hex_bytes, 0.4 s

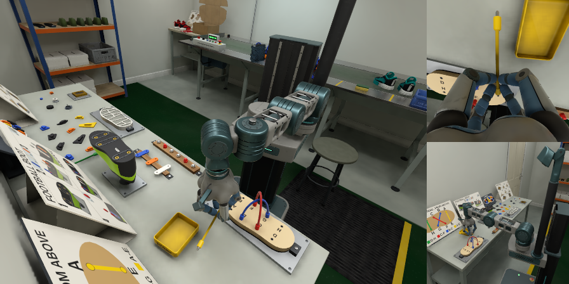R 55 534 427, 11 99 6, -29 -2 96, 16, tips 0 -16 155, 14 0 155, 0 19 157, -18 0 156. Base. Camera 609, 4 57 82, 100 -7 0

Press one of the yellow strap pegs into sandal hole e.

782809445AA487E63AFEF800800800800800800800800800800800800800800800
